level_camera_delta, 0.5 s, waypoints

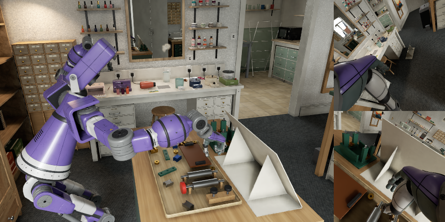R 189 587 949, -3 99 11, 93 -1 38, 40, tips 15 19 124, 24 74 125, 6 74 126, -10 40 66. L -432 375 1691, 0 100 0, -56 0 -83, 96, tips 15 12 123, 21 -106 124, 4 -106 125, -13 -107 122. Base. Camera 1580, -1 37 93, 100 2 0

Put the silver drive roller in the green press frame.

R490508473495433497501t500500500i500500500m500500500r500501501 L500500500
